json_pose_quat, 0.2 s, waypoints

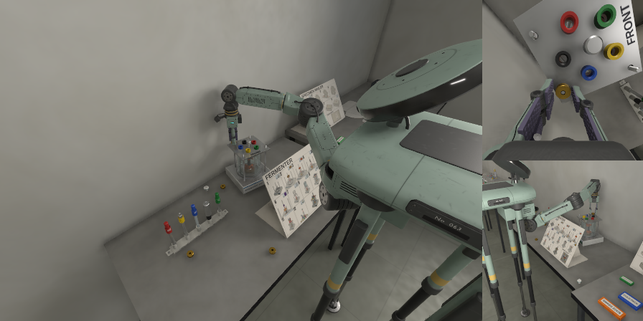R 810 -9 234, 0 0 -100, -79 61 0, 32. Base. Camera 31 601 862, 61 -51 -61, -67 -74 -4
{"arm": {"position": [0.810, -0.009, 0.234], "rotation": [0.001, 0.441, -0.898, 0.000], "gripper": 0.032}, "base": [0.000, 0.000, 0.000]}

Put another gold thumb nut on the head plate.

{"arm": {"position": [0.807, -0.007, 0.253], "rotation": [0.000, 0.443, -0.897, 0.000]}, "base": [0.000, 0.000, 0.001]}
